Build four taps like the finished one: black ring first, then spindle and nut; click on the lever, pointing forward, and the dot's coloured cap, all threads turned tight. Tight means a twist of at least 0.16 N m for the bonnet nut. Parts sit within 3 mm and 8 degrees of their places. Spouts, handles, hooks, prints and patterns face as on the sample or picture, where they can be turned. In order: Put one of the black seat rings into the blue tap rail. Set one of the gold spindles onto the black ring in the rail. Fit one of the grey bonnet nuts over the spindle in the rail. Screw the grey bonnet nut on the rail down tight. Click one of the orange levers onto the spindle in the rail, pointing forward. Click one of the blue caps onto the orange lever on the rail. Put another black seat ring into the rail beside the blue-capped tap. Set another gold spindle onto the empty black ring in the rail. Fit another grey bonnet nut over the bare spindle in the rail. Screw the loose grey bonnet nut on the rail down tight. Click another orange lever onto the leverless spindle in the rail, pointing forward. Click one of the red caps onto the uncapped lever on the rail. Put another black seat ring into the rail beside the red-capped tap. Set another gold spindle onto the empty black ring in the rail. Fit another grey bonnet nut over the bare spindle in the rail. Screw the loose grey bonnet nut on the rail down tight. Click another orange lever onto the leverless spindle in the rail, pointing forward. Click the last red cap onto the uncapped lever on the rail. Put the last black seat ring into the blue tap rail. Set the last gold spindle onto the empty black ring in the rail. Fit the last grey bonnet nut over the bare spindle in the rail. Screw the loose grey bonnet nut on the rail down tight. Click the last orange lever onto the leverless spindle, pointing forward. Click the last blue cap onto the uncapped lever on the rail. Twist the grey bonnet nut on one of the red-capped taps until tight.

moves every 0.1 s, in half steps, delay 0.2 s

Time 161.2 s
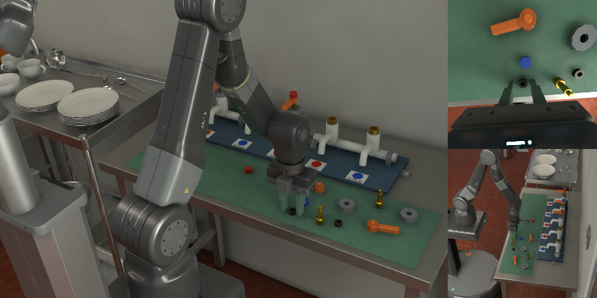C533 R524724511500600500583500445033e489582492

hold
hold
hold
hold
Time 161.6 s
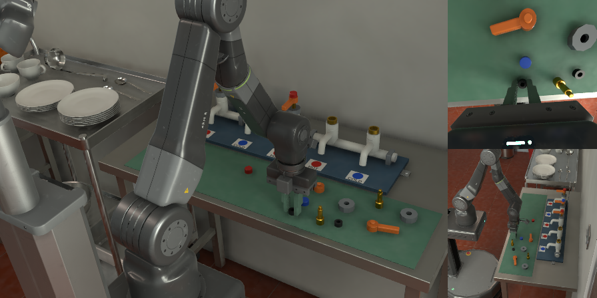C533 R524725511500600500583500445018e489583492

hold
R503484509
R510468519
R522458543
R534456567
R544456583
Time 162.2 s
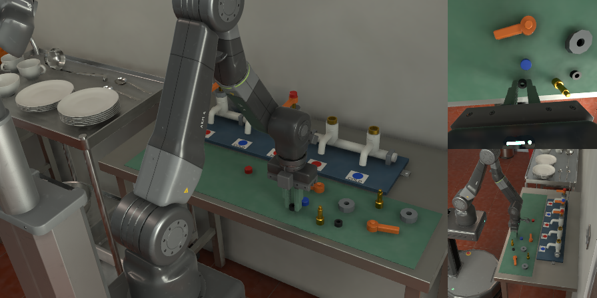C533 R526720514500600500583500445018e487581490

R545458587
R545460587
R545460587
R546458589
